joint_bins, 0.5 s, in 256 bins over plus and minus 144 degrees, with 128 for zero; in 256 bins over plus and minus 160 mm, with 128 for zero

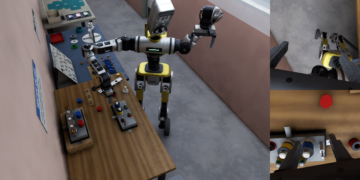R joints 99 62 -107 105 -88 80 -88, 432 -299 987, 0 1 -100, -77 -64 -1, 58. L joints 9 144 26 92 -30 112 -156, 274 297 1380, 0 0 -100, 0 -100 0, 110. Torso joints 467. Base. Camera 1439 64 2097, -71 -12 -70, -14 99 -3

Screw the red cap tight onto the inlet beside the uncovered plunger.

121 132 127 120 126 121 116 135 128 128 128 128 128 128 128 255 128 128 128 128
